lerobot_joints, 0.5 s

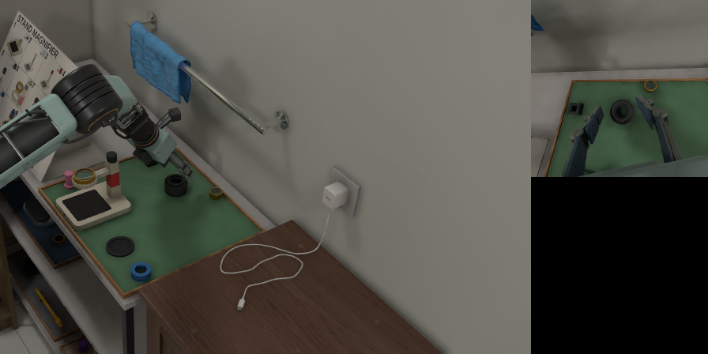R joints 14 59 42 92 84 -28 74, 710 164 825, 56 11 -82, 20 -98 0, 73. Torso joints 328. Base. Camera -187 -983 1933, 58 54 -61, 73 -68 9
{"j1.pos": 14.4, "j2.pos": 59.1, "j3.pos": 42.4, "j4.pos": 91.9, "j5.pos": 84.1, "j6.pos": -28.3, "j7.pos": 74.2, "grip.pos": 53, "t1.pos": 328.2, "forward.pos": 0.0, "left.pos": 0.0, "turn_left.pos": 0.0}

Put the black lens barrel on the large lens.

{"j1.pos": 14.3, "j2.pos": 59.3, "j3.pos": 42.0, "j4.pos": 92.2, "j5.pos": 82.9, "j6.pos": -28.1, "j7.pos": 75.4, "grip.pos": 53, "t1.pos": 328.2, "forward.pos": 0.0, "left.pos": 0.0, "turn_left.pos": 0.0}
